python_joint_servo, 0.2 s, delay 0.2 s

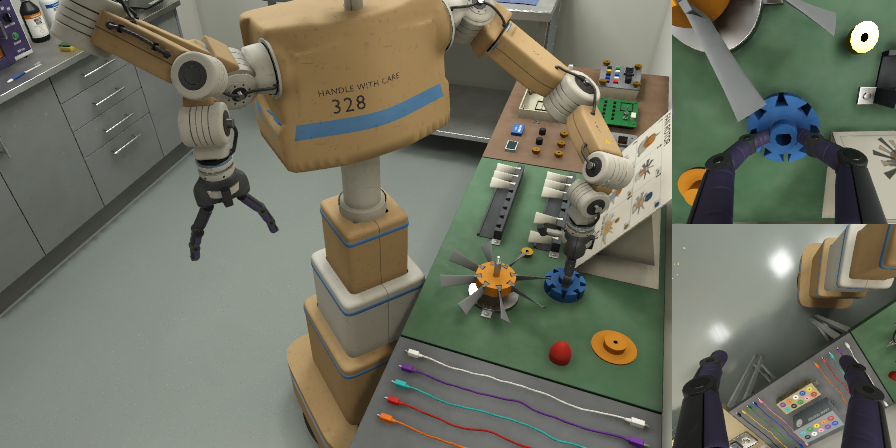R joints -15 131 20 133 -61 28 63, 272 -385 1167, 0 0 -100, 0 100 0, 126, tips 0 -74 146, 0 74 147. L joints 51 35 -69 60 -70 -25 56, 397 343 824, 0 0 -100, -66 75 0, 26, tips 0 21 145, 0 -21 146. Torso joints 640. Base. Camera 1056 -497 1809, -72 28 -63, 42 90 -8
right.servo_j([-0.264, 2.285, 0.352, 2.321, -1.065, 0.483, 1.104])
right.gripper.move(0.126)
right.move_thumb(0.000, -0.074, 0.146)
right.move_index(0.000, 0.074, 0.147)
left.servo_j([0.886, 0.603, -1.209, 1.046, -1.214, -0.434, 0.979])
left.gripper.move(0.026)
left.move_thumb(0.000, 0.021, 0.145)
left.move_index(0.000, -0.021, 0.146)
torso.move(0.640)
base.move(0.000, 0.000, 0.000)

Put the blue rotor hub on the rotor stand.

right.servo_j([-0.263, 2.284, 0.352, 2.322, -1.066, 0.483, 1.104])
left.servo_j([0.916, 0.637, -1.185, 1.097, -1.281, -0.432, 1.012])
left.gripper.move(0.011)
left.move_thumb(0.000, 0.001, 0.137)
left.move_index(0.000, 0.009, 0.132)
